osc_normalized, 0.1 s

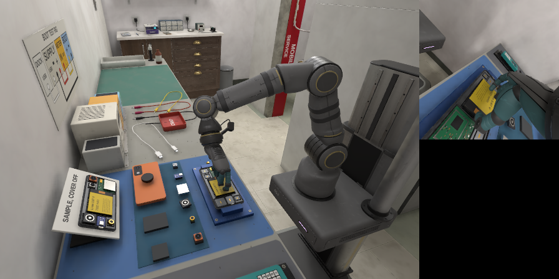R 426 10 37, 2 -1 -100, -1 100 -1, 35, tips 12 5 97, 13 68 97, 6 37 60. Base. Camera 616 470 503, -27 -80 -54, -95 32 1

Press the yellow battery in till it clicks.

[0.002, -0.001, -0.009, 0.000, 0.000, 0.000, 0.50, 0.001, -0.009, -0.003, -0.003, 0.009, -0.002, 0.000, 0.000, 0.000, 0.000, 0.000, 0.000]
